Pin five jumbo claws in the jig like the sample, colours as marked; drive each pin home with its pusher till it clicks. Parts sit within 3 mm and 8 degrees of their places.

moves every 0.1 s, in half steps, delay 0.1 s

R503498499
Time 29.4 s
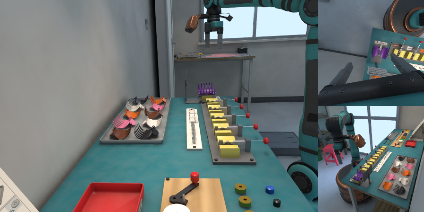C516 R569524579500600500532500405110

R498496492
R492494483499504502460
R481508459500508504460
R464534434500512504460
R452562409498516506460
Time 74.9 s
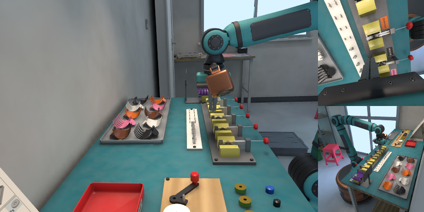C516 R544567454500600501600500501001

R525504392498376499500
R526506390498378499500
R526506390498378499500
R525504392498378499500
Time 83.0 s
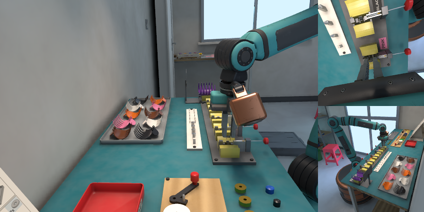C516 R546576418496600500599504490013

R502514501
hold
hold
hold
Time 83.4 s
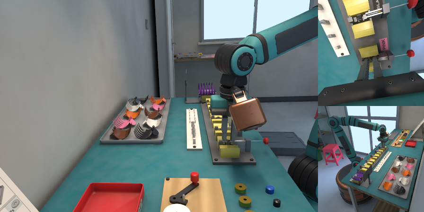C516 R546578418496600500599504490013

hold
R503498499500500500510
R503498499500500500504
hold
R500498500
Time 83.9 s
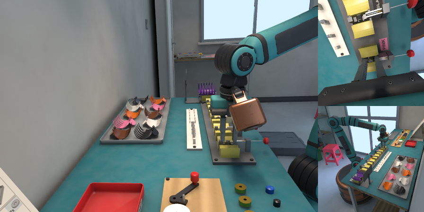C516 R546578418496600500599504490017

R498492503
R496480507
R481470526499500497500
R456468553
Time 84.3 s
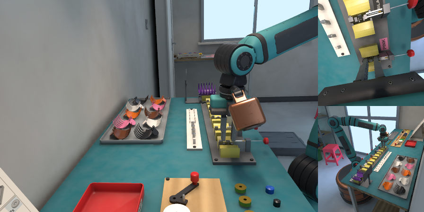C516 R546576418496600500599504490017

R432476580499500497503
R414490599500500496500
R412500603
R419510595500502496500
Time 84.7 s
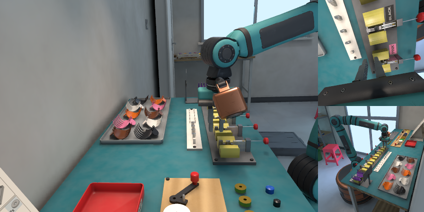C516 R535573430498600500599502490020

R438516574
R459520552
R476518530
hold
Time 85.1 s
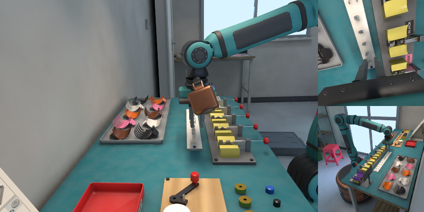C516 R525576442500600499599500489020

hold
hold
hold
R502508501
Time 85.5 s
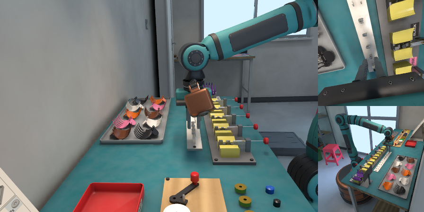C516 R524577443500600500599500489020

R502518501500498500500
R502524501
R500524500
R501516498
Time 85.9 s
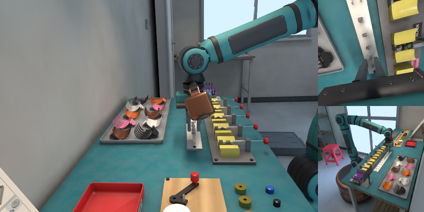C516 R524580443500600500599500490020

R503510499
R503504499
hold
hold
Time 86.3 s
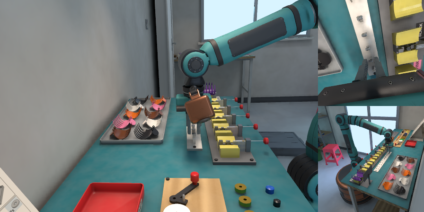C516 R524582443500600500600500490020

hold
R502498501500500500490
hold
hold
hold
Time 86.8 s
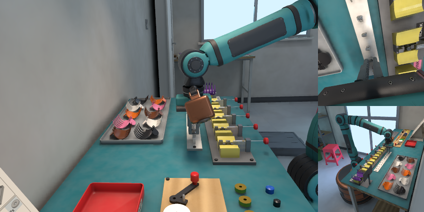C516 R524582443500600500600500490013

R502496501
R503482499
R504464500
R516428501
R534404503501500503500
R572412506
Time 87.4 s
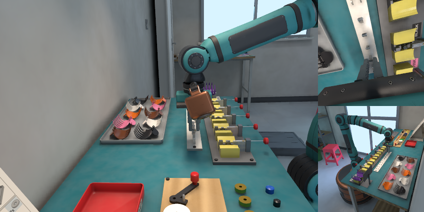C516 R525575443500600500600500490013

R608444510501500506500
R618484512
R609514511
R580528509501500503500
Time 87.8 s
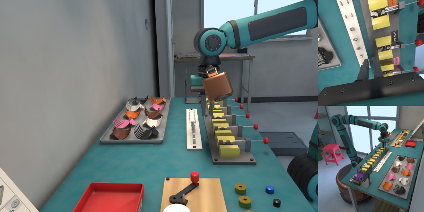C516 R540567444497600500599503490013

R552530505
hold
R513510501
hold
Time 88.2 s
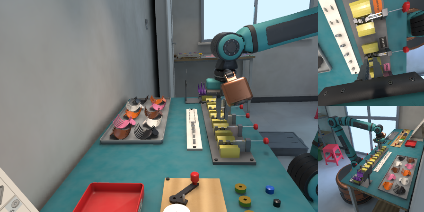C516 R549571445496600501599504490013

hold
hold
R502510501
R500522500
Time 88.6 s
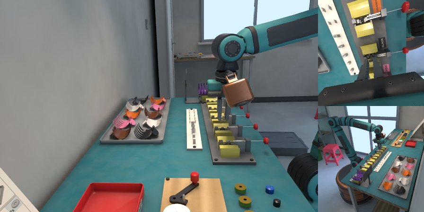C516 R549572445496600501599504490013

R500532500
R502532501
R502524501
hold
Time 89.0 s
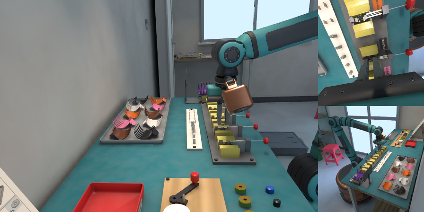C516 R549577445496600501599504490013

hold
hold
R502500501
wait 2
R501498498500502500510
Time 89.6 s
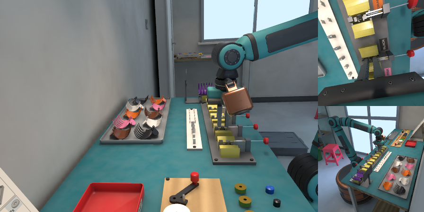C516 R549578445496600501599504490013

R501498498500502500504
hold
hold
R501494503
R498484503
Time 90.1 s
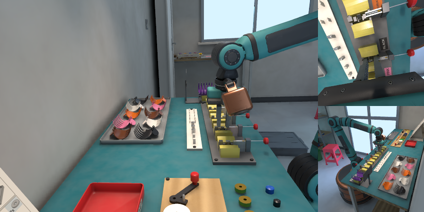C516 R549578445497600501599504489017

R481474507
R454468513499500497500
R425474520499500497503
R403488528499500494500
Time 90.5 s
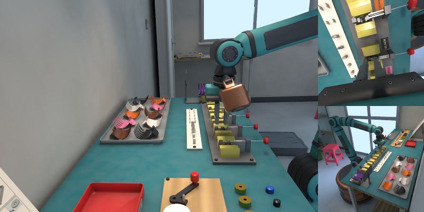C516 R545574446497600500599503489018

R401502528
R409512527500500496500
R432516520
R456518512
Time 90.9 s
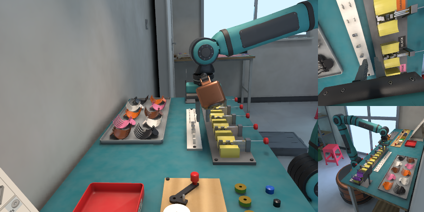C516 R529574450500600500599500489020

R478514507500500500500
R491508503
hold
hold
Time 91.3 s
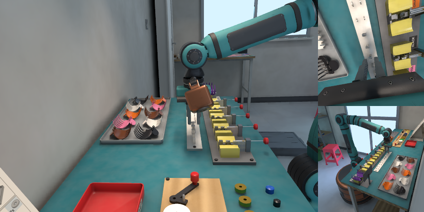C516 R525577452500600500599500489020

hold
hold
R502508501
R502518501
R500524500
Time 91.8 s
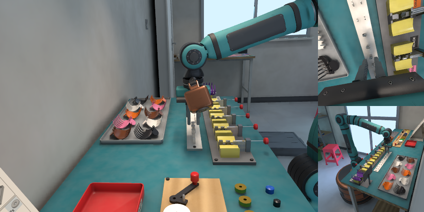C516 R525577452500600500599500489020

R501524498
R501518498
R503512499
hold
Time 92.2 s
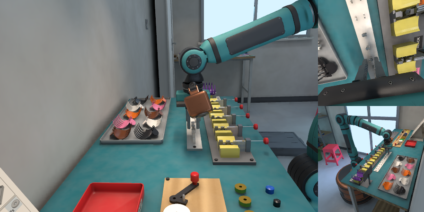C516 R525581452500600500599500489020

hold
R502498501
hold
hold
R502498501500500500490
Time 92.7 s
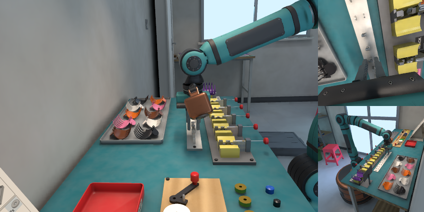C516 R525582452500600500599500489020

hold
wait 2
R503490499
R505476503
R522454514501500503500
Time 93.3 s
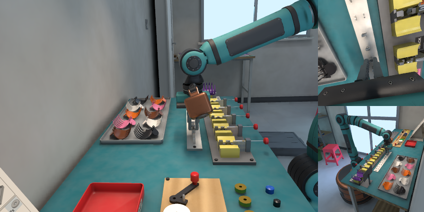C516 R525581452500600500599500489013

R548436536
R578434560
R604446579500500504500
R611466586
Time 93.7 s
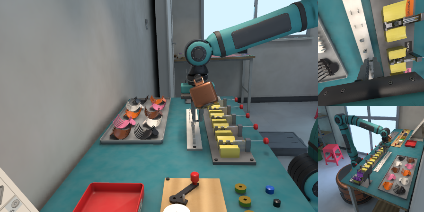C516 R533572458499600500599501489013

R607484581502500504500
R588498567
R562510547
R536512528502500501500
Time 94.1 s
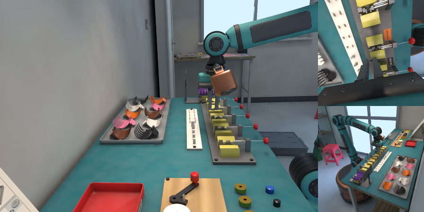C516 R549570470497600500599503490013

R519510515
hold
hold
hold
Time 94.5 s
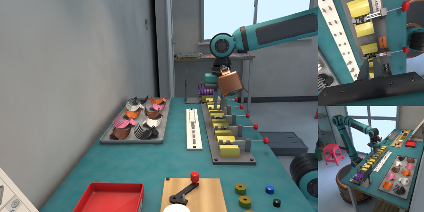C516 R552572472496600500599504489013

R502512501
R502524501
R502532501
R502530501
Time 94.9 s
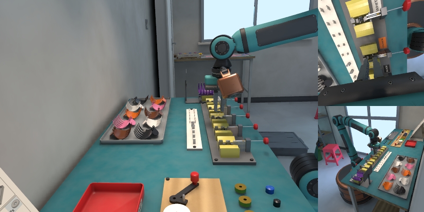C516 R552574472496600500599504489013

R502522501
R500514500
hold
hold
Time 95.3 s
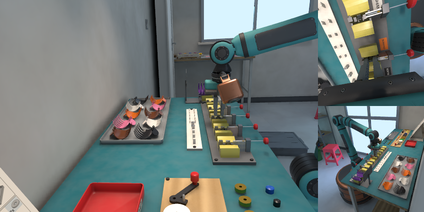C516 R552578472496600500599504489013

R502500501
hold
hold
R502498501500500500504
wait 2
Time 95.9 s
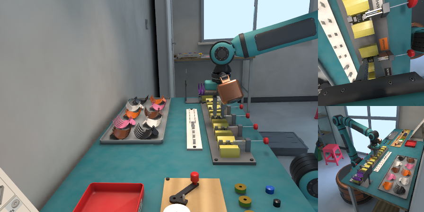C516 R552578472496600500599504489017

hold
R500492500
R497482498
R479474489501500498500
R450470475
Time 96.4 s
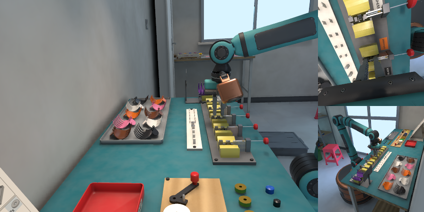C516 R551576472496600500599504489017

R420476462500500496503
R397488452
R394500450498498496500
R403510454
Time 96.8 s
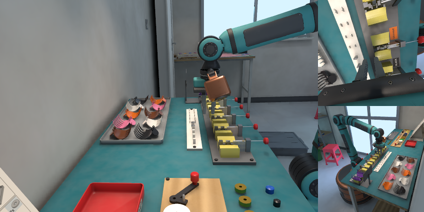C516 R537573465499600501599501490020

R427516465499500497500
R453518477
R475516486
hold
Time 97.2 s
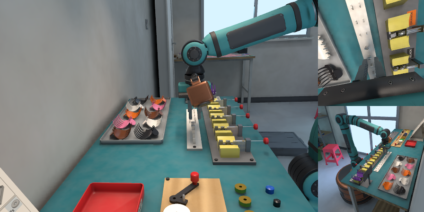C516 R527576461501600501599500489020

hold
hold
hold
R500508500
R500518500497500501500
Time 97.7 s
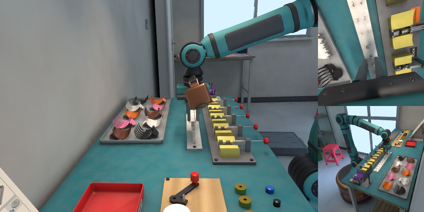C516 R526577461500600501599500490020

R500524500
R502524501
R502518501
hold
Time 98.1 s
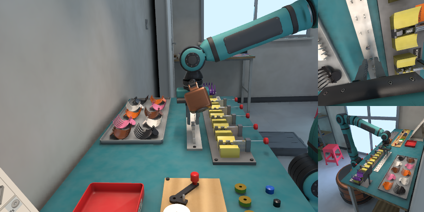C516 R526581461500600499599500490020

hold
R503500499
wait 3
R500498500500500500490
hold
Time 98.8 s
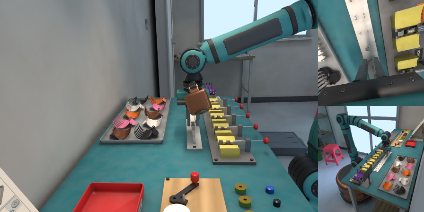C516 R526582461500600499599500490020

hold
hold
R504492500
R503480502
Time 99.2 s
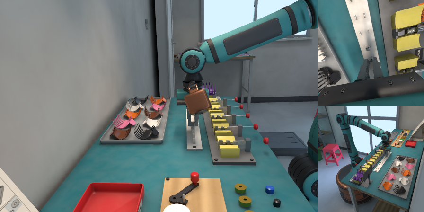C516 R526582461500600499599500490013

R511460512
R524440530502500501500
R541432555
R561438582501500503500
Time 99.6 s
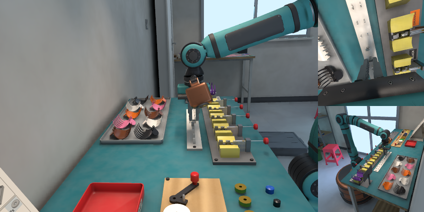C516 R529574464500600500599500490013

R574454603501500503500
R584474614
R586488618503500502500
R587496616503500502500
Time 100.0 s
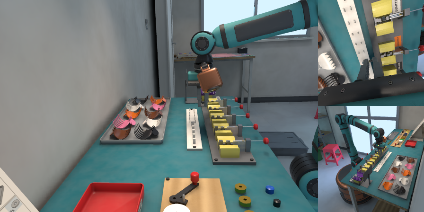C516 R541569481498600499599502490013

R581502607
R569506592502500501500
R552512570502500501500
R536516547
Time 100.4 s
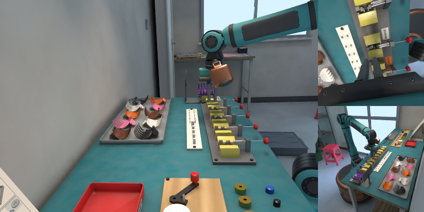C516 R552569496496600499599503490013

R520514527
R510510514
R506504506
hold
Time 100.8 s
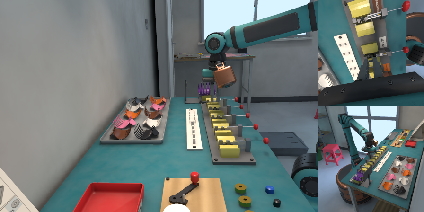C516 R554571500497600500599503490013

hold
hold
R502512501
R502524501
R502532501
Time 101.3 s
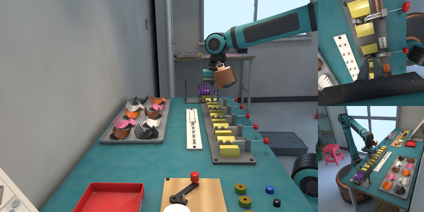C516 R554572500497600500599503490013

R503530499
R503522499
R503514499
hold
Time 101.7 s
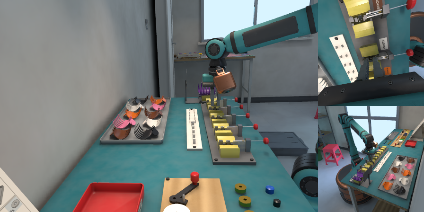C516 R554577500497600500599503490013

hold
hold
R502498501500500500510
R502498501500500500504
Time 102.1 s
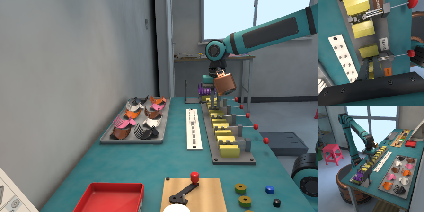C516 R555578500497600500599503490013

hold
hold
hold
R499488497
R493476488
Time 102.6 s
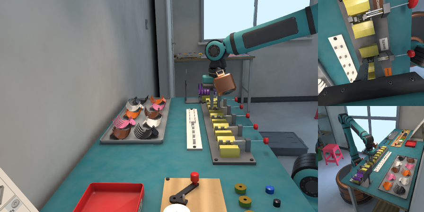C516 R554578500497600500599503490017

R473468468
R452468442501500498503
R429480418
R414490404499500497500
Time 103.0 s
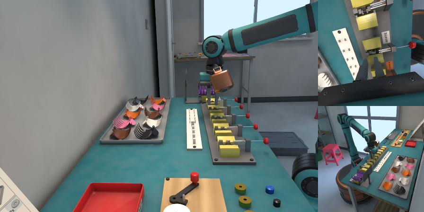C516 R548573493497600501599503490020

R408500395499500497500
R410506396498500496500
R419510407
R436514423
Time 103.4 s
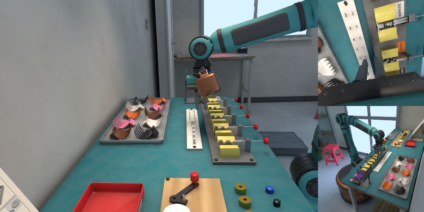C516 R533574477500600501599500490020

R455516445
R472516465
R488512482
R495506492
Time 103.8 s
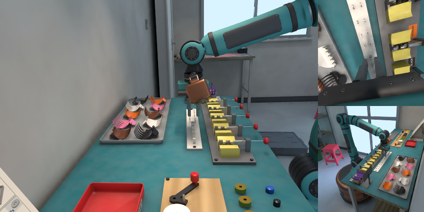C516 R527576470500600501599500490020

hold
hold
hold
R502508501
R502518501
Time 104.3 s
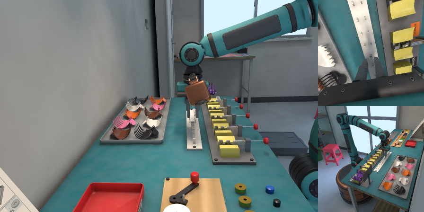C516 R527577470500600500599500490020

R502524501
R500524500
R501518498
hold
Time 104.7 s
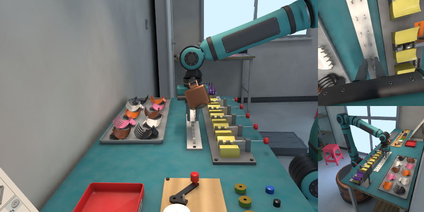C516 R527581470500600500599500490020

R503504499
hold
hold
hold
R502498501500500500490
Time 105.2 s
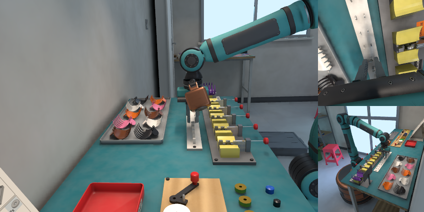C516 R527582470500600500599500490020

hold
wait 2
R503496499
R502486501
R506470506
